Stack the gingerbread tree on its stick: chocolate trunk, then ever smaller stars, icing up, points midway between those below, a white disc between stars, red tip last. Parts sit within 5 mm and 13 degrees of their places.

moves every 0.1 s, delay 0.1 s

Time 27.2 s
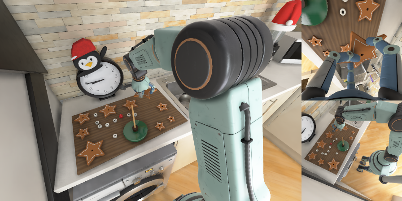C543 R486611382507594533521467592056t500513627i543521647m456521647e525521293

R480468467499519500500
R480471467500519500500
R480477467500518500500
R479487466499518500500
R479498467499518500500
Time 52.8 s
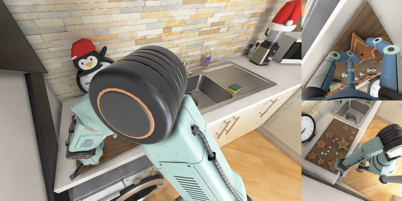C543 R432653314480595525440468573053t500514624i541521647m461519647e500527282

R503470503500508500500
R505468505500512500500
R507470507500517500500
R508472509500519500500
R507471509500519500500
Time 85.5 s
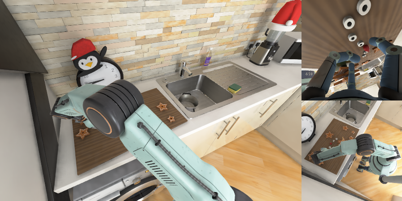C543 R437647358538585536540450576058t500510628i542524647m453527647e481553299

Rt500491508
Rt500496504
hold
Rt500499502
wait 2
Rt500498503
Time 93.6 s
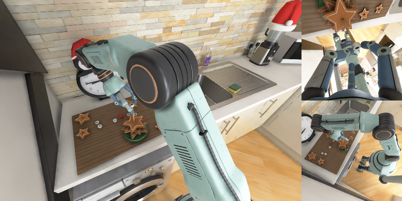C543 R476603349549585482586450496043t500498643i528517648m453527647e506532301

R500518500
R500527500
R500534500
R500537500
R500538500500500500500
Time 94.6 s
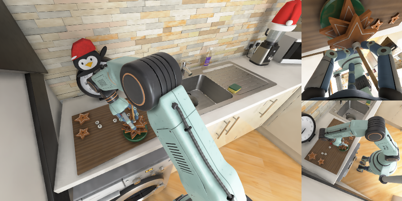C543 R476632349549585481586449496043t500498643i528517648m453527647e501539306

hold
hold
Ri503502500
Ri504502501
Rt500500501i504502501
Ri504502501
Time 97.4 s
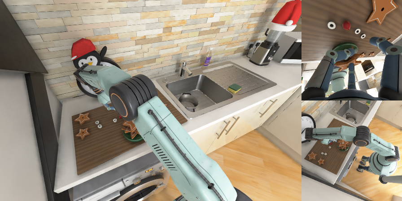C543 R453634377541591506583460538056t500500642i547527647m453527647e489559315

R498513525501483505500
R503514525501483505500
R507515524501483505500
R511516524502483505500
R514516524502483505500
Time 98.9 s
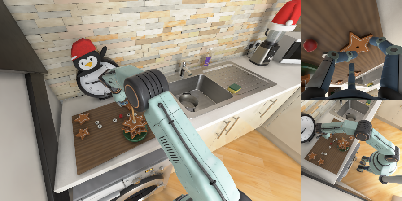C543 R459648400519595526556468576061t500508635i547527647m453527647e498557321

hold
Rt500500499
Rt500501497
Rt500500498
Rt500500498
Rt500500498
Rt500501498
Rt500502497
R500502500t500502497
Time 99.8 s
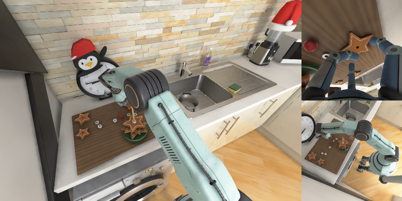C543 R459648400519595526556468576063t500511630i547527647m453527647e498557321

R499510500t500502497
R499518499500499500500t500501497
R499519499t500501498
R500514500
R500508500
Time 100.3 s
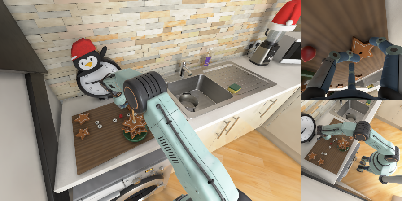C543 R458654400519595526556468577065t500513626i547527647m453527647e497559322

hold
Rt500500501
hold
Rt500499502i492495500m510495500
Ri487492500m513493500
Rt500500498m513493500
Ri488493500m511494500
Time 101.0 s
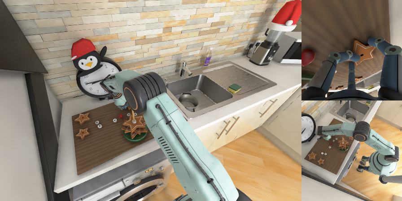C543 R458655400519595526556468577052t500513628i540523647m462522647e497560322

Ri488493499m511494500
Rt500500498i488492498m511494499
Ri487492498m512493499
Ri486493497m512494498
hold
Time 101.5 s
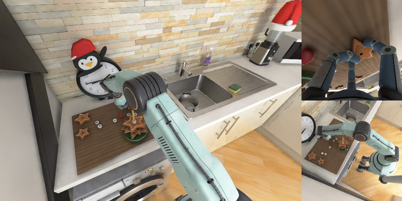C543 R458655400519595526556467576045t500513624i535519647m466519648e497560322

Ri487496497
Rt500500501
Ri488496498
hold
R500502499
R500498499
R500492499
R500480497500502500500
R502470493500504500500
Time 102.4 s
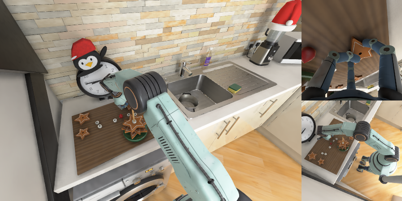C543 R459652399519595526556468576043t500513625i535516648m466515648e498557321

R505462485500508500500
R508459477500512500500
R509458473500514500500
R509459473500514499500
R509458473499514499500
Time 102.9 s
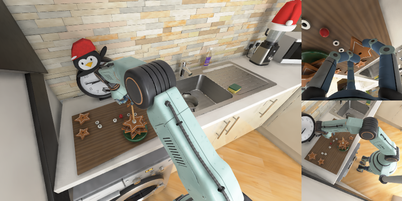C543 R462632389523595523569467564043t500513625i535516648m466515648e502543311

R509458473499514500500
R510458473500515500500
R510458473500515499500
R509459473499514499500
R509461473499514499500
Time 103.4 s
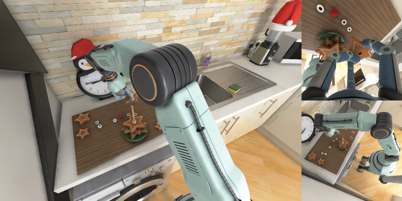C543 R467609374529595516584467544043t500513625i535516648m466515648e509531301

R510469470499516500500
R511480468500516500500
R510495472500514499500
R507507479499510499500
R503508490499505500500
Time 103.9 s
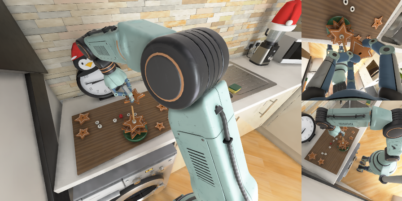C543 R473598359532595508592467520043t500513625i535516648m466515648e514524293

R501504497
hold
hold
R497500496500500499500
R495500490
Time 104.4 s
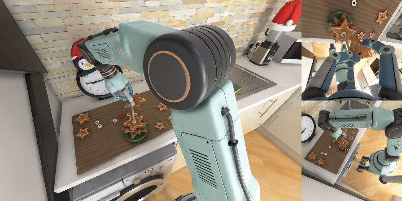C543 R474600357532595506593468518043t500513625i535516648m466515648e515524293

R494500488
R494500488499499500500
R496503493
R498506498
R500509500
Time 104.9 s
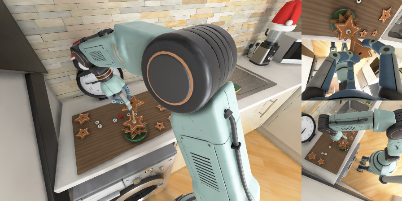C543 R471600352533594506592467519043t500513625i535516648m466515648e514524291

R500511500
R500518500
R500526500
R500535500
R500539500
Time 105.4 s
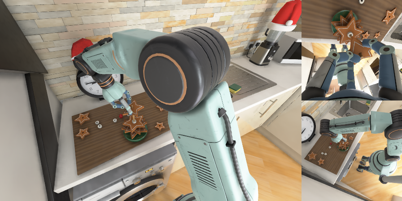C543 R471611352533594506592467519043t500513625i535516648m466515648e512525293

R500539500
R500535500
R500526500
R500516500
R500507500
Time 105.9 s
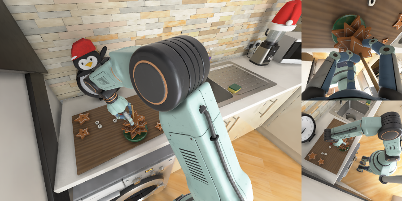C543 R471629352533594505592467519042t500513625i535516648m466515648e508529297

hold
hold
hold
Ri513507500m487507500
Ri514508501m486508501
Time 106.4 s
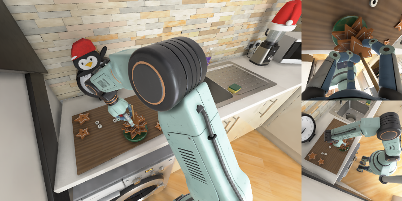C543 R471630352532594506592467519043t500513625i535516648m466515648e508529297

Ri515509501m485509501
Ri508506499m491507499
Rt500500501i500502499m500503498
Ri496500498
Rt500500501m504500498
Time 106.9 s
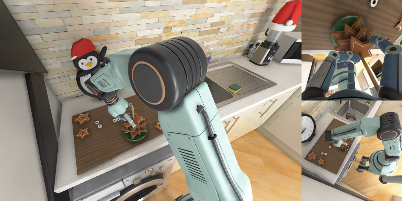C543 R471630352532594506592467519063t500513626i547525647m454525648e508529297

Rt500500501i497500499
Rt500499502
Rt500500501
Rt500500498
hold
R500499500
R496492499t500500498
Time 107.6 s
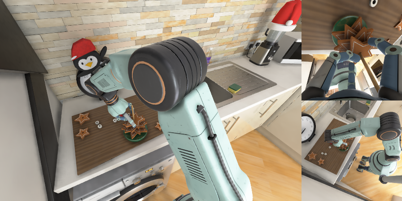C543 R471630352532594506592467519060t500513625i544525646m456525646e508529297

R489485499
R475485501500498499500
R464491505500495497500
R461501516499491495500t500500501
R464509526499486493500
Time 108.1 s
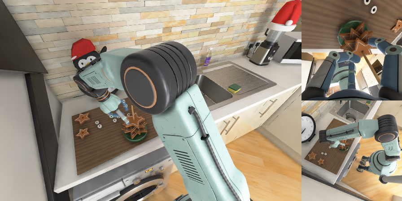C543 R459624353535593507590465524060t500513623i544525646m456525646e499536300

R471518527499484492500
R476525523499483492500t500500501
R483533516499483492500t500500501
R489538510499484493500t500500502
R493535506499487494500
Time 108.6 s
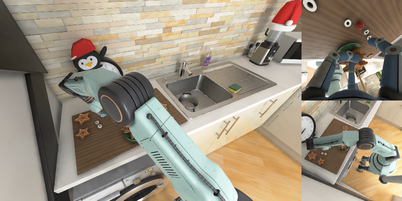C543 R446637365545588517573453550060t500513625i544525646m456525646e484556307

R496527503500490496500t500500502
R499515501500495498500
Rt500500498
Rt500500498
R500500500t500500498
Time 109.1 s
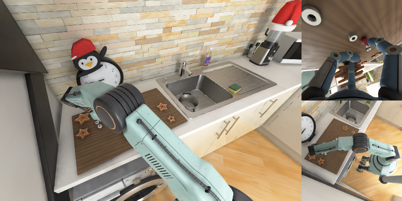C543 R445647366548585521564450558060t500513626i544525646m456525646e482560307

Rt500499499i490495500
Rt500487510
hold
Rt500490509
Rt500496504
Rt500499502
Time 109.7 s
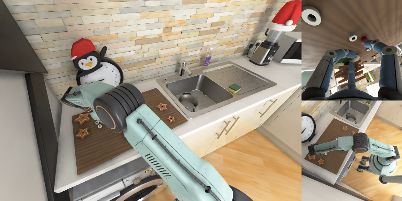C543 R445647366548585521564450558044t500500637i534520647m456525646e482560307

Rt500499502
Rt500499502
Rt500499502
Rt500499502
hold
Rt500498503
Rt500493507
Rt500493507
hold
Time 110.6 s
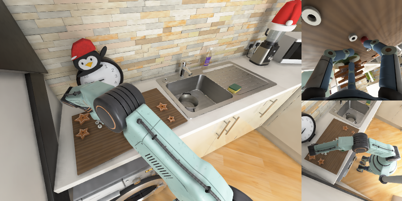C543 R445647366548585521564450558046t500497642i534520647m456525646e482560307

hold
hold
hold
Rt500507496
hold
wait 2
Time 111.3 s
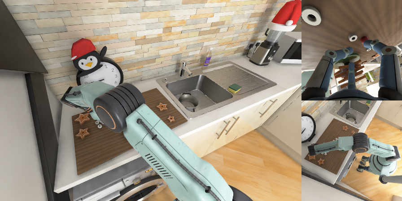C543 R445647366548585521564450558046t500497644i534520647m456525646e482560307

hold
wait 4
R501510501
R501519501
R501520501
R500515500
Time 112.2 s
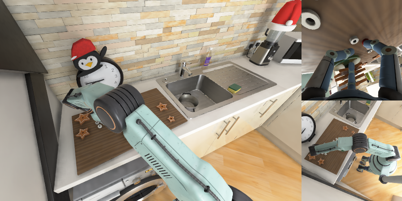C543 R445652366548585521564450558045t500499643i534520647m456525646e481563308

R500508500
hold
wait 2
Ri498499501
hold
Ri498499501
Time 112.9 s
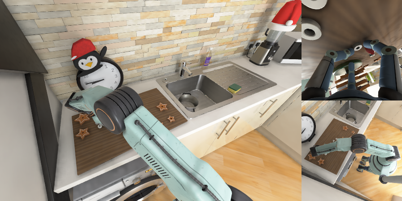C543 R445655366548585521564450558044t500499643i534520647m456525646e480564308

Ri498498501
Ri497498500
Ri497498500
Ri496498500
hold
Ri497498500
Ri496497499
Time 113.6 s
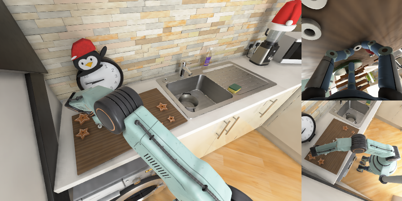C543 R445655366548585521564450558041t500499643i530517648m456525646e480564308

Rt500499500
Rt500498501
Rt500499501
Rt500500501i498498500
Rt500501500
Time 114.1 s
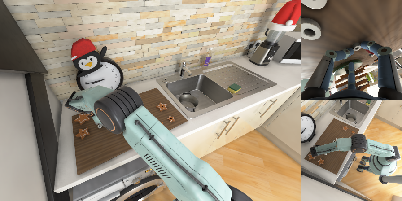C543 R445655366548585521564450558041t500498643i528516648m456525646e480564308

hold
R501500500
R501495500
R500488500
R501475499500502500500
